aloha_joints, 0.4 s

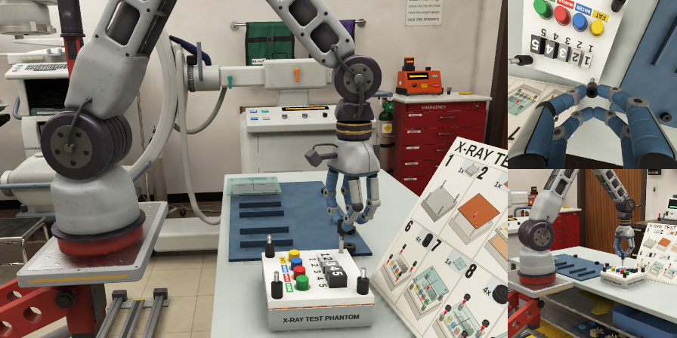R joints 10 25 116 0 39 -118, 752 -89 118, 0 0 -100, -31 95 0, 11, tips 19 -14 147, 18 13 146, -18 7 144, -18 -4 144. Torso joints 425. Base. Camera 540 -774 405, 5 96 -26, 100 -6 -3
[0.182, 0.430, 2.020, -0.004, 0.687, -2.068, 0.09, 0.019, -0.014, 0.147, 0.018, 0.013, 0.146, -0.018, 0.007, 0.144, -0.018, -0.004, 0.144, 0.425, 0.000, 0.000, 0.000]

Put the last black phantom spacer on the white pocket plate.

[0.184, 0.443, 2.025, -0.003, 0.669, -2.069, 0.00, 0.019, -0.001, 0.142, 0.018, -0.004, 0.139, -0.018, -0.003, 0.140, -0.018, 0.006, 0.140, 0.425, 0.000, 0.000, 0.000]
